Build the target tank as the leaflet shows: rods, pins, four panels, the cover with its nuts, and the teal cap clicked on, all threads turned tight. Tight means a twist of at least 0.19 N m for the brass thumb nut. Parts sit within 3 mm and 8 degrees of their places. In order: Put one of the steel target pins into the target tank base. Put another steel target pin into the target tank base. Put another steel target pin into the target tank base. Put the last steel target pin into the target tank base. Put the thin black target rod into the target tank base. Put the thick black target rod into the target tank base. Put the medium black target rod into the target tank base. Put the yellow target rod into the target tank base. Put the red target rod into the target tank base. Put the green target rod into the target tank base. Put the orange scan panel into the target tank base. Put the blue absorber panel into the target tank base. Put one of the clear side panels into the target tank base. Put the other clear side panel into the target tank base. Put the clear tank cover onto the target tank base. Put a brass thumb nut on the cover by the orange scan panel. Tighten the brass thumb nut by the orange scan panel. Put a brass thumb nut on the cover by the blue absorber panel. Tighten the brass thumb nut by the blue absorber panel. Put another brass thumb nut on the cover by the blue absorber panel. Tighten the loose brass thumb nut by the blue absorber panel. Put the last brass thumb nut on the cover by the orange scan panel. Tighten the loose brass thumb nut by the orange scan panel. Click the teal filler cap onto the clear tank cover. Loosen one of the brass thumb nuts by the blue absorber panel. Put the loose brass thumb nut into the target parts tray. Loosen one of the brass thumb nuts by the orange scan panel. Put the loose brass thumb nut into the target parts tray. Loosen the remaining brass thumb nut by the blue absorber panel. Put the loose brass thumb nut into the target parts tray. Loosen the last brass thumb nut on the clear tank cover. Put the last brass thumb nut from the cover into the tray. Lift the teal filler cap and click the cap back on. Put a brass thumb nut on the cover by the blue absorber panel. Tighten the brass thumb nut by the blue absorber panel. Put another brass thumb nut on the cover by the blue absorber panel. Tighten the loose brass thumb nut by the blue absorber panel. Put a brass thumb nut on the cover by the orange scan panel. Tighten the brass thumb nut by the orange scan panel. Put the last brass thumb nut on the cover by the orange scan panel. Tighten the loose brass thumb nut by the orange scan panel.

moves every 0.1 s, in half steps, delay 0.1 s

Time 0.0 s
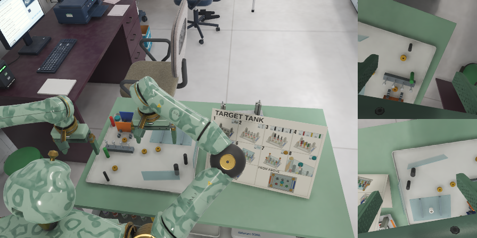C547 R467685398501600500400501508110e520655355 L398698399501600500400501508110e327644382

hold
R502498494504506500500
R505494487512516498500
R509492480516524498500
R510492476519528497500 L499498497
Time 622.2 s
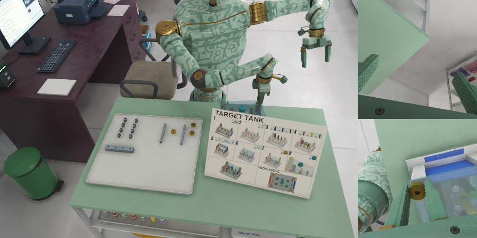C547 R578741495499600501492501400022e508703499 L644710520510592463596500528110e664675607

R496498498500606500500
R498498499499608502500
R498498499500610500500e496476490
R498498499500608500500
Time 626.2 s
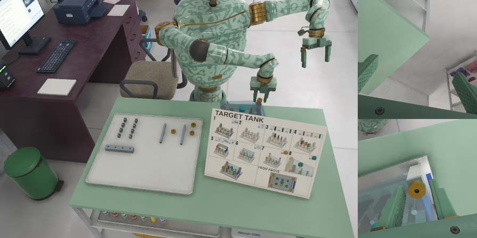C547 R577741494496600499600503498036e509666497 L644710520510592463596500528110e664675607

R499500502500390500500
R500500500500388500500
R500500500500390500500
R500500500500390500500
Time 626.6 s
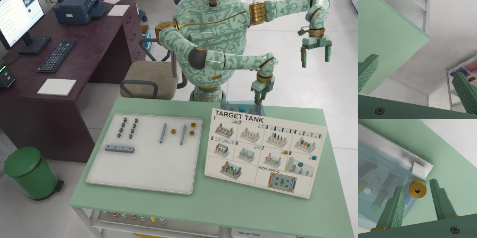C547 R577741494497600498568503573036e507674495 L644710520510592463596500528110e664675607

R500500500500390500500
R500500500500390500500
R500500500500388500500
R499500502498390499500
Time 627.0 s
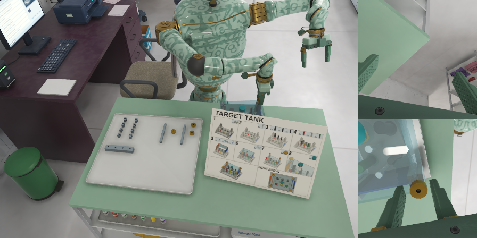C547 R577741494499600498492502600036e506681494 L644710520510592463596500528110e664675607

R499500502498390499500
R499498502499388502500
R499498502499390502500
R501500503500390500500
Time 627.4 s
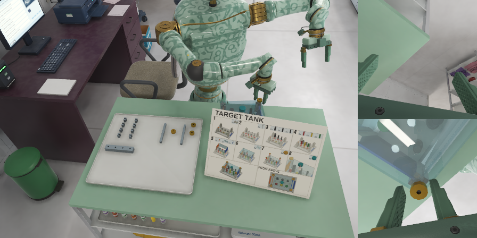C547 R577741495499600498421501561036e505688494 L644710520510592463596500528110e664675607

R499500502500390500500
R499500502500390500500
R500500500500388500500
R500500500500388500500
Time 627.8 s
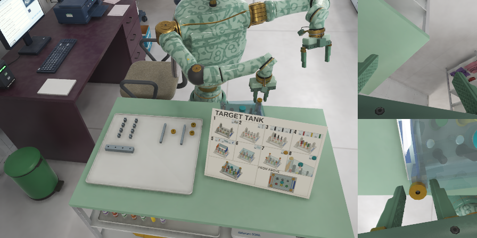C547 R578741495500600499401500483036e506694495 L644710520510592463596500528110e664675607

R499500502500392500500
R499500502500396500500
R499498502498404499500
R497498501500416500500
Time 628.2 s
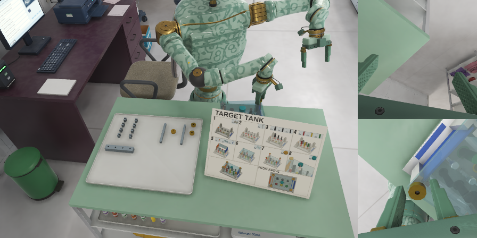C547 R578741495499600501445500417036e507700497 L644710520510592463596500528110e664675607

R498500499500434500500
R500500500500452500500
R500500500500470500500
R499500502
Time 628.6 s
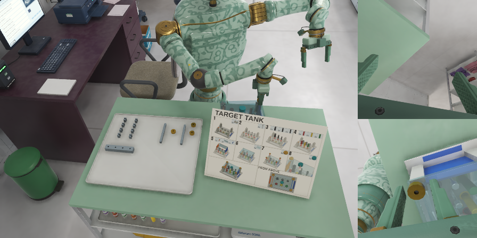C547 R578741495498600501493500400036e508703499 L644710520510592463596500528110e664675607

hold
hold
R500498500500500500464
hold
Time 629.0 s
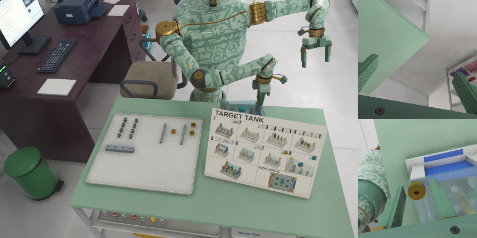C547 R578741495498600501498501400036e508703499 L644710520510592463596500528110e664675607

hold
hold
R498498499498524499500e498502499
R498498499498568499500
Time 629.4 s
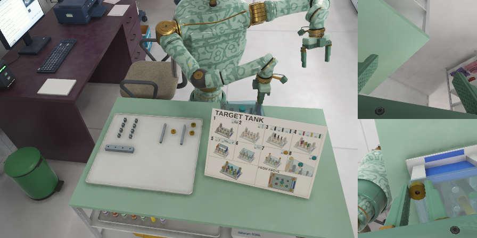C547 R578741495498600501498501400022e509703499 L644710520510592462596500528110e664675607

R498498499500598500500
R496498498500606500500
R498498499500608500500
R498498499500608500500
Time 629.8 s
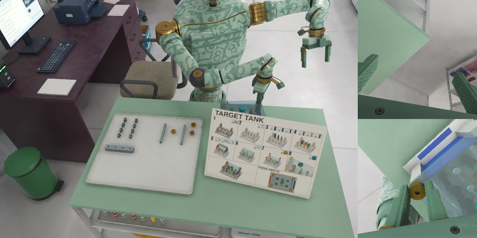C547 R578741495500600500440500420022e507699497 L644710520510592462596500528110e664675607

R498498499500610500500
R498498499500608500500e494476493
R498498499500608500500
R498498499500606500500
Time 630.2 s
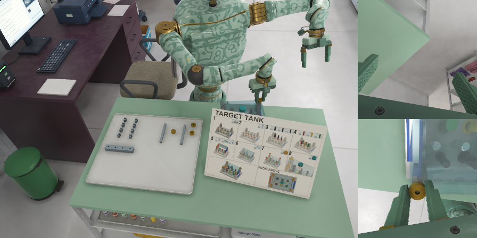C547 R577741495500600499401500488022e505693495 L644710520510592462596500528110e664675607

R500498500500608500500
R500498500500608500500
R500498500500608500500
R500498500500608500500
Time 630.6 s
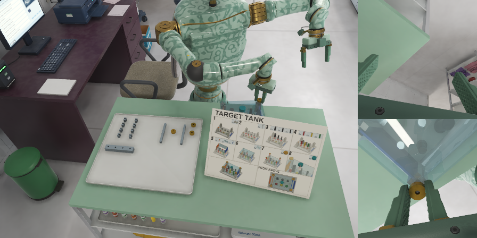C547 R577741495500600498423501563022e505687494 L643710520511592463596500528110e664675607

R500498500500608500500
R500498500500606500500
R501498498500608500500
R501498498500608500500
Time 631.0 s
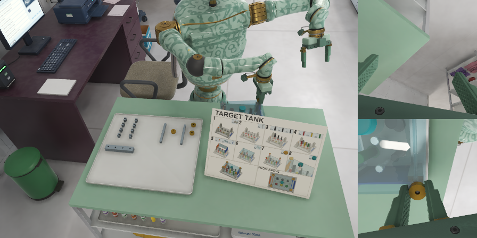C547 R577741495499600498492502600022e505680494 L643710520510592462596500528110e664675607

R501498498500608500500
R501498498499608502500
R501498498497608501500
R501498498498608499500
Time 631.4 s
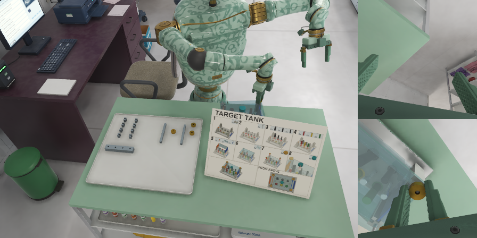C547 R577741495497600499566503575022e507673495 L643710520511592462596500528110e664675607

R502498496498608499500
R502498496500606500500
R500498496500602500500
R500498496497594501500
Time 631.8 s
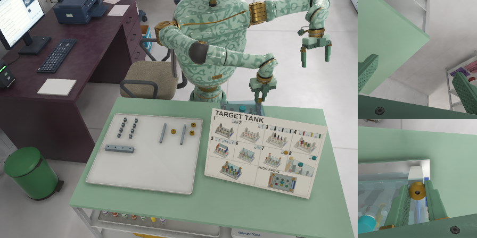C547 R577741495497600500600503504022e509666497 L643709520511592462596500528110e664675607

R500498496497582501500
R499498497497566501500
R499498497500546500500
R499498497500520500500
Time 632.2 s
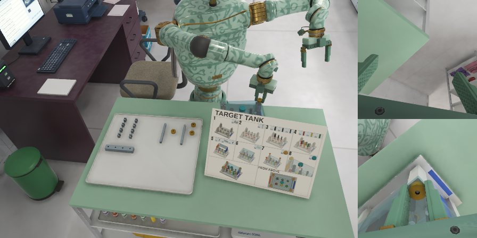C547 R577741495497600500584502445022e510661500 L644710520510592462596500528110e664675607

hold
hold
R499498497497498501514
hold
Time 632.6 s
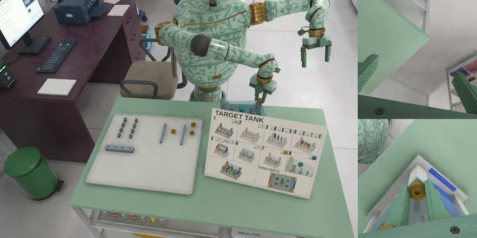C547 R577741495498600501578502438022e511660500 L644710520510592462596500528110e664675607

hold
hold
R499500502500492500500
R499500502500454500500
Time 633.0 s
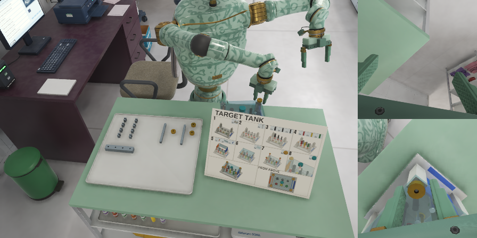C547 R577741494497600500579502439036e511660500 L644710520510592463596500528110e664675607

R498500499502412501500
R498500499502392501500
R500500500500390500500
R499498502500390500500
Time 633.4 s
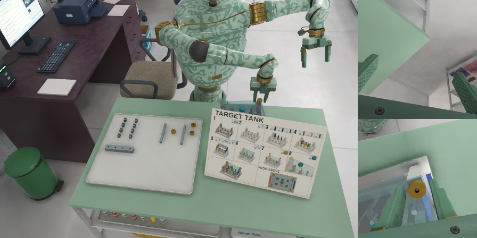C547 R577741494497600499600503498036e509666498 L644710520510592463596500528110e664675607

R499498502500388500500
R500500500500390500500
R500500500500390500500
R500500500500390500500
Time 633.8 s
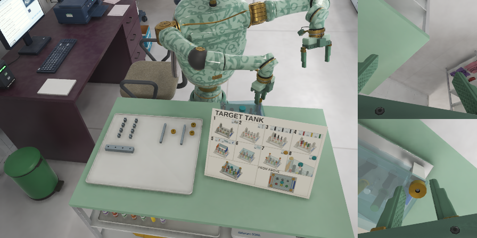C547 R577741494497600498568503573036e507673495 L644710520510592463596500528110e664675607

R500500500500390500500
R500500500498390499500
R500500500498390499500
R499500502500390500500
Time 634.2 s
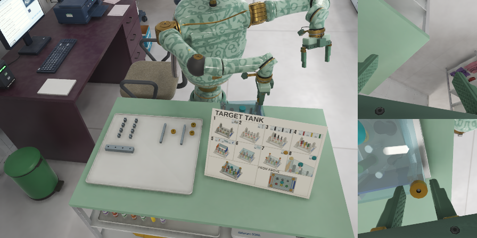C547 R577741494499600497492503600036e506680494 L644710520510592463596500528110e664675607

R499500502499390502500
R499500502499390502500
R499500502500388500500
R499500502500390500500
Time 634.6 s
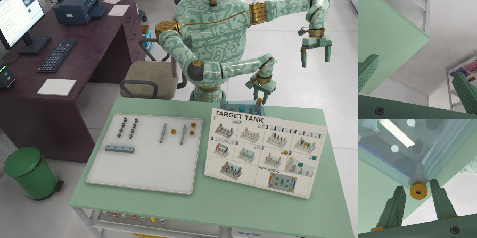C547 R577741495499600498421500561036e505687494 L644710520510592463596500528110e664675607

R500500500498388499500
R501498503500390500500
R499498502500390500500
R499500502500390500500
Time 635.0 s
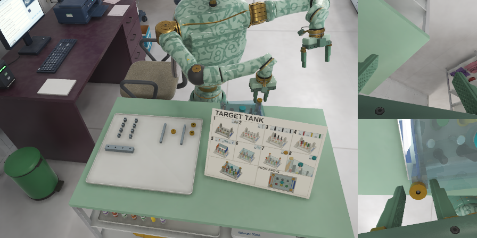C547 R578741495500600500402500482036e506694495 L644710520510592463596500528110e664675607

R500500500500392500500
R500500500498394499500
R497500501498398499500
R497500501500410500500
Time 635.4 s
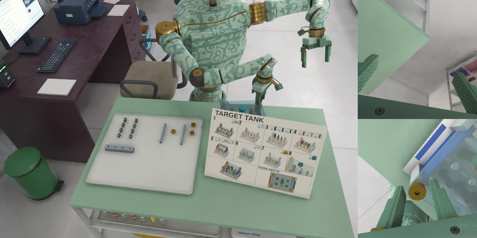C547 R578741495500600500444500417036e507699497 L644710520510592463596500528110e664675607

R499498502500424500500
R499500502500444500500
R500500500500462500500
R500500500500480500500
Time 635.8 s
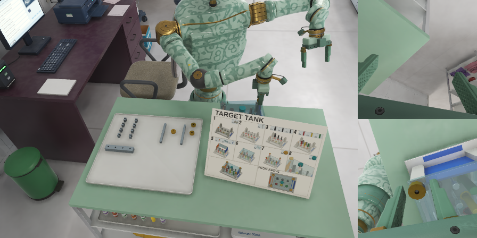C547 R578741495499600501492501400036e508703499 L644710520510592463596500528110e664675607

hold
hold
R499498502500500500464
hold
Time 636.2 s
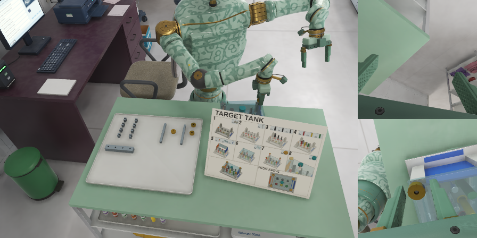C547 R578741495499600501498501400036e508703499 L644710520510592463596500528110e664675607

hold
hold
R498500499500508500500
R498500499500546500500e497496497
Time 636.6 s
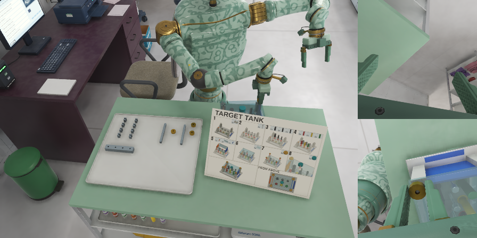C547 R578741495499600501498501400023e508703499 L644710520510592462596500528110e664675607

R498500499500584500500
R498500499500602500500
R498500499500608500500
R498500499500608500500
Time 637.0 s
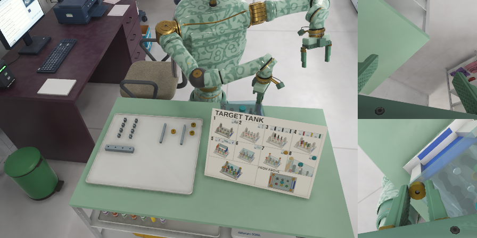C547 R578741495500600500440500420022e507700497 L644710520510592462596500528110e664675607

R498500499500608500500
R498500499500608500500e495476491
R498500499500606500500
R498500499500608500500
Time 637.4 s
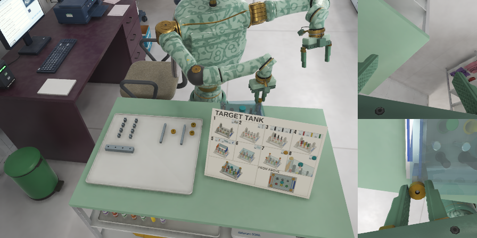C547 R577741495500600499401500488022e505694495 L644710520510592463596500528110e664675607

R500500500500608500500
R500500500500608500500
R500500500500608500500
R500500500500608500500
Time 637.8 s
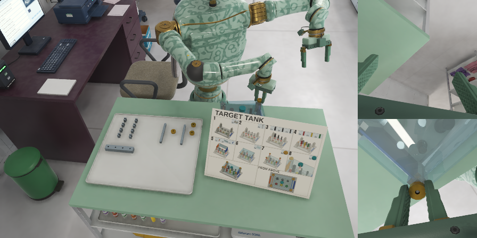C547 R577741495500600498423501563022e505688494 L643709520511592462596500528110e664675607

R500500500500608500500
R500500500500606500500
R501500498500608500500
R501500498500608500500
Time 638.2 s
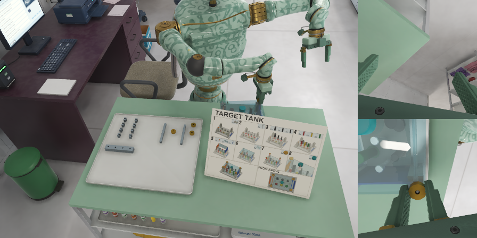C547 R577741495498600497492503600022e506681494 L643710520511592462596500528110e664675607

R501500498500608500500
R501500498500606500500
R501500498498608499500
R501500498498608499500
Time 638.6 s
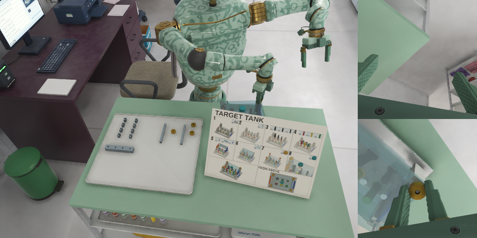C547 R577741495497600498566503575022e507674495 L643709520511592462596500528110e664675607

R501500498500608500500
R501500498500606500500
R501500498499606502500
R499498497497598501500
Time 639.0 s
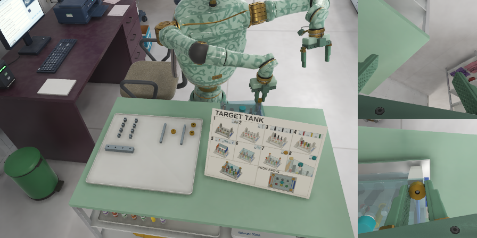C547 R577741495497600500600503504022e509667497 L643709520511592462596500528110e664675607

R499498497497588501500
R499498497500572500500
R499498497500556500500
R499498497497532501500
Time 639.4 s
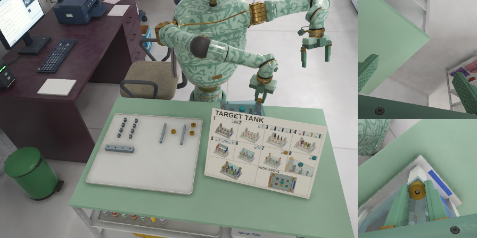C547 R577741495497600501584502446022e510662499 L644710520510592462596500528110e664675607

R499498497497510501500
hold
R499498497500500500500
hold
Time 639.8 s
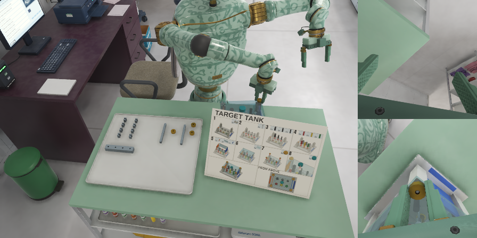C547 R577741495497600500578502438022e511660500 L644710520510592462596500528110e664675607

R499498497500498500514
hold
hold
hold
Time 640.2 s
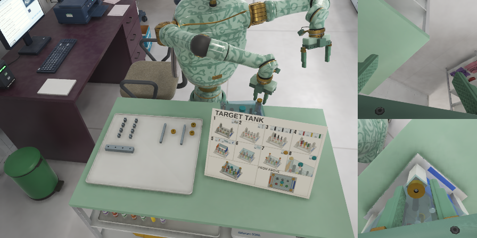C547 R577741494497600500578502438036e511661500 L644710520510592463596500528110e664675607

R499500502500492500500
R499500502500454500500
R499500502500412500500
R500500500500392500500
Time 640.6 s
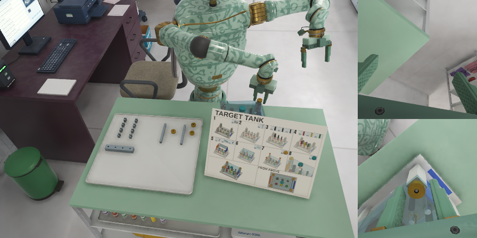C547 R577741494497600500591503458036e510662499 L644710520510592462596500528110e664675607

R498500499500390500500
R500500500500390500500
R500500500500388500500
R500498500500390500500
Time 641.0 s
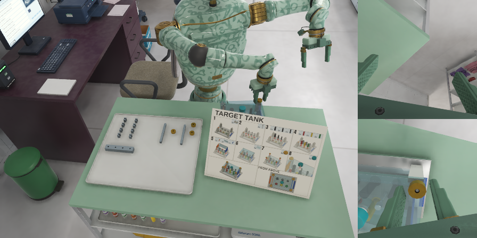C547 R577741494497600499592503539036e508670496 L644710520510592463596500528110e664675607

R499498502498390499500
R499500502498388499500
R500500500499390502500
R500500500499390502500
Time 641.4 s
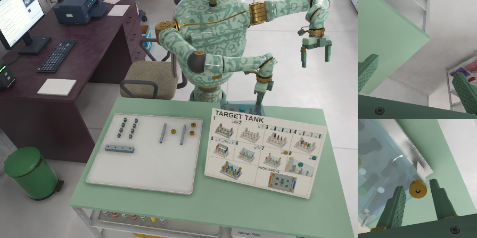C547 R577741495498600497533503594036e506677494 L644710520510592462596500528110e664675607

R500500500500390500500
R499500502500388500500
R499500502500390500500
R499500502500388500500
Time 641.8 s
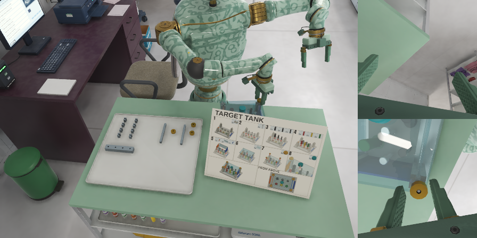C547 R577741495499600498453502588036e505684494 L644710520510592463596500528110e664675607

R499500502500390500500
R499500502498390499500
R500500500498388499500
R500500500499388502500
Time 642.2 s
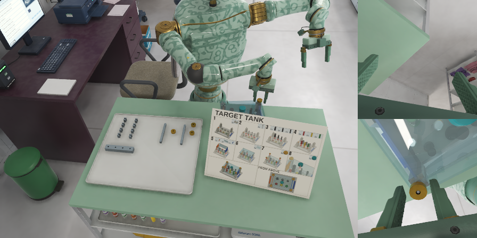C547 R577741495500600499403501524036e505691494 L644710520510592463596500528110e664675607

R499500502499388502500
R499498502500390500500
R499498502500390500500
R500500500500394500500
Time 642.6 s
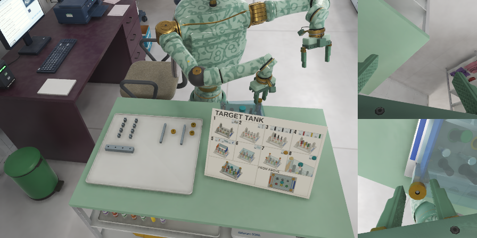C547 R578741495500600500417500444036e506697496 L644710520510592463596500528110e664675607

R500500500500398500500
R499500502500410500500
R499500502500426500500
R499500502500444500500
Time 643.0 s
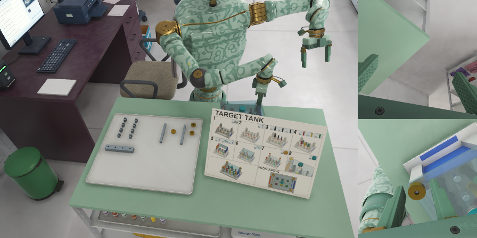C547 R578741495499600501474500403036e508701498 L644710520510592463596500528110e664675607

R500498500500462500500
R499498502500480500500
hold
hold
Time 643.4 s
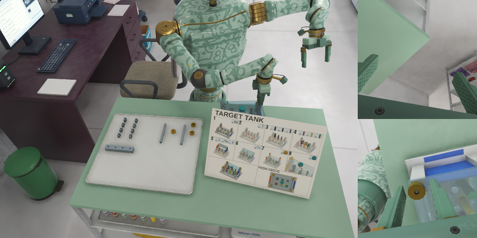C547 R578741495498600501498501400036e508703499 L644710520510592463596500528110e664675607

R498500499500500500464
hold
hold
hold
hold
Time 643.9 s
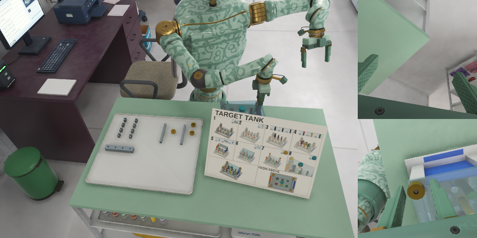C547 R578741495498600501498501400036e508703499 L644710520510592463596500528110e664675607

hold
hold
hold
R498498499498508499500
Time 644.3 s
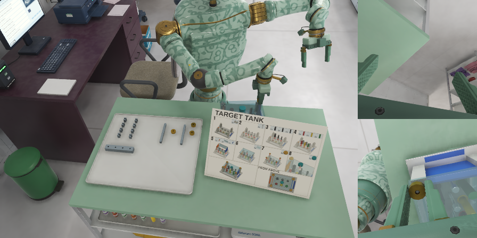C547 R578741495498600501498501400022e508703499 L644710520510592462596500528110e664675607

R498498499498546499500e495498496
R498498499500586500500
R498498499500606500500
R498500499500610500500
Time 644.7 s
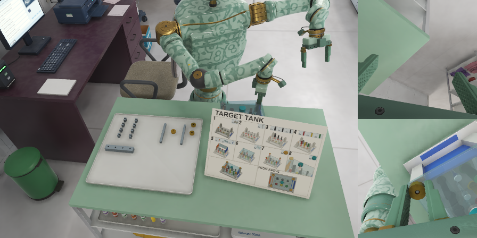C547 R578741495499600500457500410022e508702498 L644710520510592463596500528110e664675607

R498500499500610500500
R498498499500608500500
R498498499500612500500
R498498499500612500500e496476494
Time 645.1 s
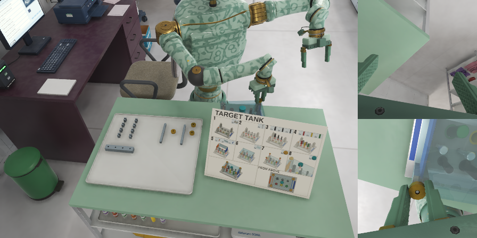C547 R577741495500600500405500470022e506696495 L644710520510592463596500528110e664675607

R498498499500610500500
R498498499500610500500
R500498500500610500500
R500498500500610500500
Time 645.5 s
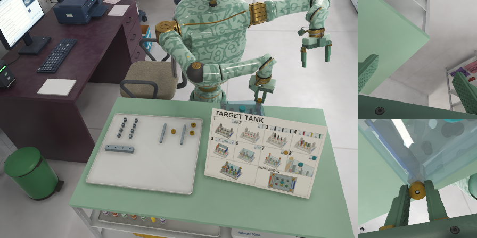C547 R577741495500600498414501551022e505690494 L644710520510592462596500528110e664675607

R500498500500610500500
R500498500500608500500
R500498500500608500500
R500498500500608500500
